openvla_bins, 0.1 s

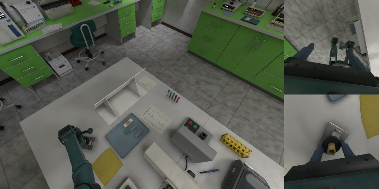R -371 303 761, -1 55 84, 56 69 -45, 55. L -942 319 433, -1 55 84, 99 -8 6, 110. Base. Camera 860, 1 -55 -84

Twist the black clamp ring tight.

128 128 128 128 152 165 107 128 128 128 128 128 128 255 128 128 128
